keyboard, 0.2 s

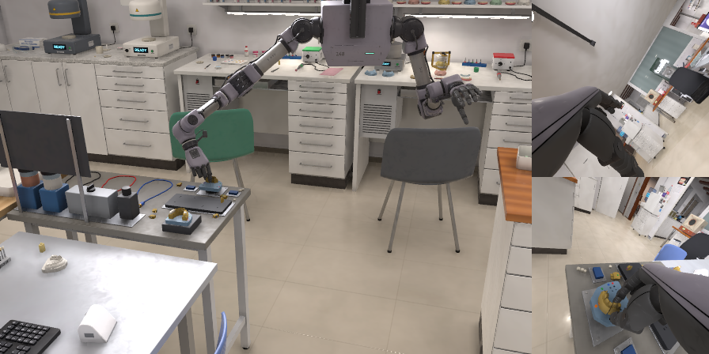R -266 908 2052, 16 98 9, 43 1 -90, 4, tips 15 32 125, 21 59 126, 5 44 64, -12 42 58, -28 39 53. L 671 582 1823, 14 57 -81, 29 76 59, 96, tips 15 12 123, 26 -105 124, 5 -106 125, -16 -106 122, -40 -102 103. Base. Camera 958, -1 40 91, 100 3 0

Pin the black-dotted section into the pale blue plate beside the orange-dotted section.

R> f3 x4
